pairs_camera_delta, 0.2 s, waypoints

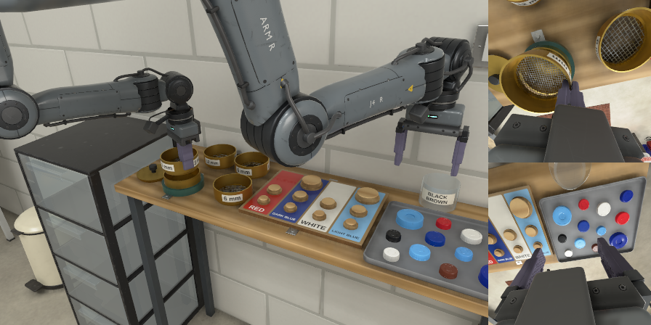R 367 1 770, 6 89 45, 84 19 -50, 94. L -153 3 1021, 6 89 45, 54 34 -77, 4. Base. Camera 541, -6 -89 -45

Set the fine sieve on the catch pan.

R: position x=+0 y=+0 z=+0 | L: position x=+1 y=+12 z=+6 rotation rx=+0.1 ry=-0.1 rz=+0.1 grip=-4 | base forward=+0 left=+0 turn_left=+0.0
